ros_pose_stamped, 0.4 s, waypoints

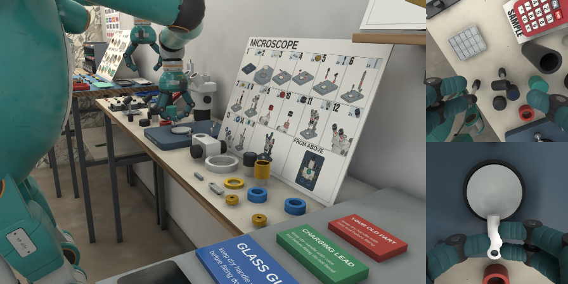R 425 32 45, -1 -3 -100, -100 -3 1, 7, tips 0 -15 129, 12 9 131, -12 10 131. L 428 295 172, 0 0 -100, 86 -51 0, 57, tips 0 38 136, 12 -37 137, -12 -37 137. Base. Camera 34 -898 305, 46 83 -31, 87 -49 0
right_pose: {position: {x: 0.4247, y: 0.0321, z: 0.0451}, orientation: {x: 0.718, y: -0.696, z: 0.009, w: 0.016}}
right_gripper: {position: 0.0071}
right_thumb: {thumb_x: 0.0000, thumb_y: -0.0147, thumb_z: 0.1294}
right_index: {index_x: 0.0115, index_y: 0.0091, index_z: 0.1307}
right_middle: {middle_x: -0.0115, middle_y: 0.0098, middle_z: 0.1308}
left_pose: {position: {x: 0.4278, y: 0.2954, z: 0.1718}, orientation: {x: -0.868, y: -0.497, z: 0.001, w: 0.001}}
left_gripper: {position: 0.0575}
left_thumb: {thumb_x: 0.0000, thumb_y: 0.0379, thumb_z: 0.1357}
left_index: {index_x: 0.0115, index_y: -0.0369, index_z: 0.1368}
left_middle: {middle_x: -0.0115, middle_y: -0.0365, middle_z: 0.1367}
base: {forward: 0.0000, left: 0.0000, turn_left: 0.000}

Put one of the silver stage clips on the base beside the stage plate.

right_pose: {position: {x: 0.4245, y: 0.0340, z: 0.0400}, orientation: {x: 0.718, y: -0.695, z: 0.009, w: 0.016}}
right_gripper: {position: 0.0000}
right_thumb: {thumb_x: 0.0000, thumb_y: -0.0126, thumb_z: 0.1281}
right_index: {index_x: 0.0115, index_y: 0.0070, index_z: 0.1291}
right_middle: {middle_x: -0.0115, middle_y: 0.0059, middle_z: 0.1287}
left_pose: {position: {x: 0.4280, y: 0.2950, z: 0.1716}, orientation: {x: -0.868, y: -0.497, z: 0.001, w: 0.001}}
left_gripper: {position: 0.0577}
left_thumb: {thumb_x: 0.0000, thumb_y: 0.0378, thumb_z: 0.1352}
left_index: {index_x: 0.0115, index_y: -0.0372, index_z: 0.1369}
left_middle: {middle_x: -0.0115, middle_y: -0.0368, middle_z: 0.1367}
base: {forward: 0.0001, left: 0.0004, turn_left: 0.000}
